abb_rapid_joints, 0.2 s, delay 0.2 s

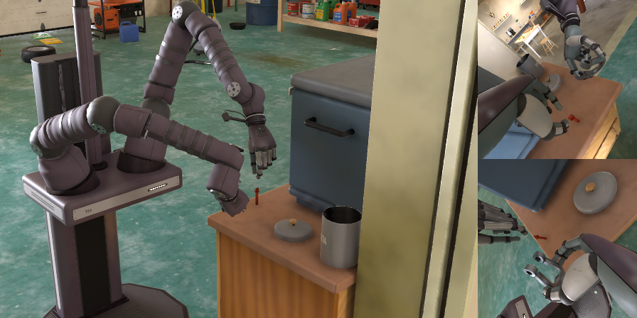R joints -11 61 22 69 12 72 17, 495 145 94, -91 30 -28, 41 58 -71, 49, tips 15 9 140, 24 72 140, 6 74 140, -9 36 58, -23 35 52. L joints -33 0 -41 129 6 18 -43, 479 292 110, 0 0 -100, -92 40 0, 9, tips 15 -24 140, 15 -61 141, 7 -35 80, -9 -33 70, -22 -32 63. Torso joints 511. Camera 1811 -983 912, -69 62 -38, 67 74 0
T_ROB_R: MoveAbsJ [-10.6,61.0,21.7,68.6,11.9,71.9,16.9], vmax, fine, tool0;
T_ROB_R: g_MoveTo 48.7;
T_ROB_R: Set_thumb [15.2,9.4,139.9];
T_ROB_R: Set_index [23.9,72.3,140.3];
T_ROB_R: Set_middle [6.1,73.9,140.2];
T_ROB_R: Set_ring [-9.2,36.5,57.8];
T_ROB_R: Set_little [-23.1,34.7,52.0];
T_ROB_L: MoveAbsJ [-33.4,0.1,-41.0,128.5,6.2,17.7,-42.8], vmax, fine, tool0;
T_ROB_L: g_MoveTo 9.1;
T_ROB_L: Set_thumb [15.5,-23.7,139.6];
T_ROB_L: Set_index [15.5,-60.6,140.7];
T_ROB_L: Set_middle [6.6,-35.0,80.1];
T_ROB_L: Set_ring [-8.6,-32.7,70.1];
T_ROB_L: Set_little [-22.0,-31.6,62.7];
Set_torso [510.7];

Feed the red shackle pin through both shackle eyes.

T_ROB_R: MoveAbsJ [-8.0,59.2,19.7,72.9,18.0,72.3,27.3], vmax, fine, tool0;
T_ROB_R: g_MoveTo 33.8;
T_ROB_R: Set_thumb [18.3,48.1,130.4];
T_ROB_R: Set_index [21.7,51.5,134.3];
T_ROB_R: Set_middle [5.5,53.1,133.1];
T_ROB_R: Set_little [-22.6,34.4,52.6];
T_ROB_L: MoveAbsJ [-29.1,5.1,-38.8,126.3,19.2,16.8,-55.6], vmax, fine, tool0;
T_ROB_L: g_MoveTo 9.3;
T_ROB_L: Set_thumb [15.7,-24.0,139.9];
T_ROB_L: Set_index [15.4,-60.2,140.7];
T_ROB_L: Set_middle [6.6,-35.1,80.7];
T_ROB_L: Set_ring [-8.6,-32.8,70.2];
T_ROB_L: Set_little [-22.3,-31.6,63.1];
